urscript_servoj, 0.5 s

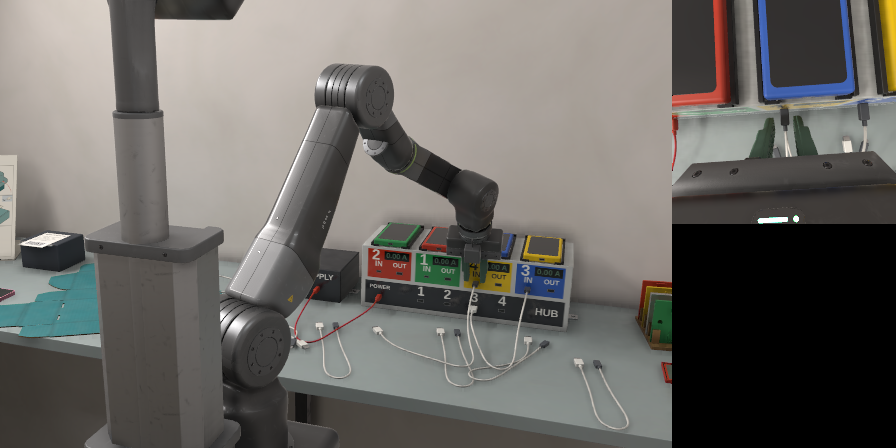R joints 22 44 69 14 43 -32, 659 -276 116, 43 0 -90, 1 -100 1, 23. Torso joints 451. Base. Camera -848 -440 641, 92 29 -27, 31 -95 1
servoj([0.3917, 0.7746, 1.2128, 0.2442, 0.7478, -0.5512])
rq_move(201)
set_torso([0.451])
set_base([0.000, 0.000, 0.0000])

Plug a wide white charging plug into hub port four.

servoj([0.3698, 0.6606, 1.3998, 0.3672, 0.7325, -0.8321])
